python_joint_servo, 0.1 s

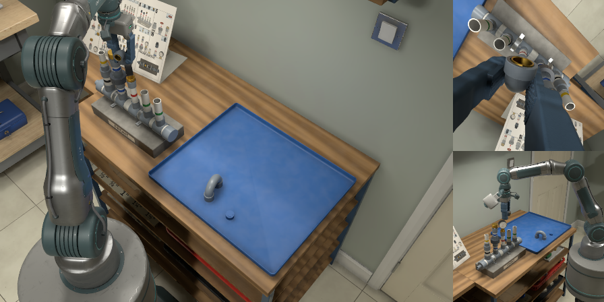R joints -37 22 80 0 79 16, 478 339 328, -1 -1 -100, -37 93 -1, 27. Torso joints 96. Base. Camera -138 -607 1209, 48 40 -78, 65 -76 1
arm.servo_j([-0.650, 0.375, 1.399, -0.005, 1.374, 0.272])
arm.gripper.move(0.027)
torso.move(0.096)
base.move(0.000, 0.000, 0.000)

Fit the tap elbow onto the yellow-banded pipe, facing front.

arm.servo_j([-0.712, 0.489, 1.200, 0.005, 1.452, 0.472])
arm.gripper.move(0.000)
